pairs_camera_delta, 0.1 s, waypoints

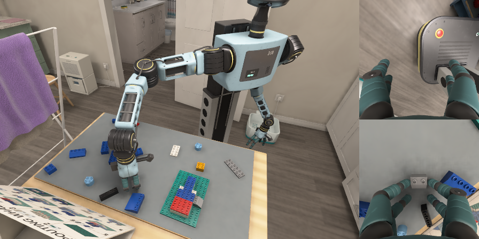R -182 235 731, -3 78 62, 30 60 -74, 32, tips 18 -24 131, 19 24 131, -19 25 131, -19 -24 131. L 566 184 1446, -18 81 55, -88 11 -45, 112, tips 19 66 131, 19 -66 131, -19 -66 131, -19 66 131. Base. Camera 1499, 3 -78 -62

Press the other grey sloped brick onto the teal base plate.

R: position x=+0 y=+1 z=+1 rotation rx=-0.1 ry=+0.0 rz=+0.0 grip=-16 thumb thumb_x=+0 thumb_y=+6 thumb_z=-1 index index_x=+0 index_y=-9 index_z=-2 middle middle_x=+0 middle_y=-9 middle_z=-2 ring ring_x=+0 ring_y=+9 ring_z=-2 | L: position x=+0 y=+0 z=+0 rotation rx=+0.0 ry=+0.0 rz=+0.0 index index_x=+0 index_y=+0 index_z=+0 middle middle_x=+0 middle_y=+0 middle_z=+0 ring ring_x=+0 ring_y=+0 ring_z=+0 | base forward=+0 left=+0 turn_left=+0.0
